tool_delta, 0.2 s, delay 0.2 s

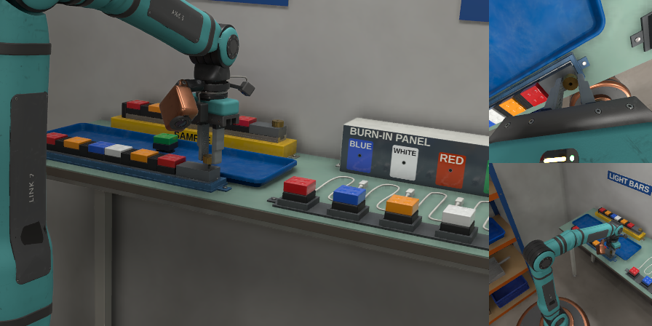R -51 387 1468, 1 100 -1, 73 -1 -68, 27. Camera 453, 1 26 97, 100 -5 0

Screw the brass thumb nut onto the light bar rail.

R500501508500500546473
